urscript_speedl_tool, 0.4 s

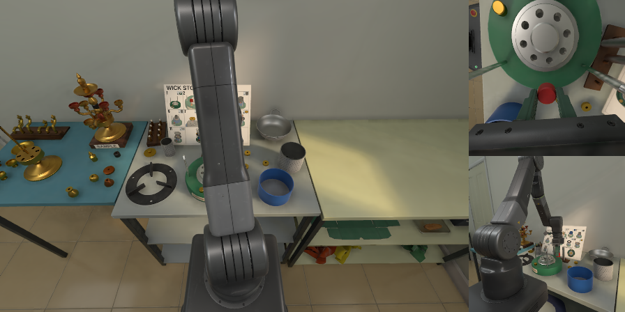R -12 669 580, 0 100 0, -28 0 96, 31. Base. Head 0 48. Camera 1575, 0 74 67, 100 0 0

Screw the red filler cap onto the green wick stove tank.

speedl(in_tool([0.211, -0.098, -0.040, 0.00, 0.00, -0.57]), a=5)
rq_move(190)
set_base([0.000, 0.000, 0.000])
set_head([0.00, 0.00])
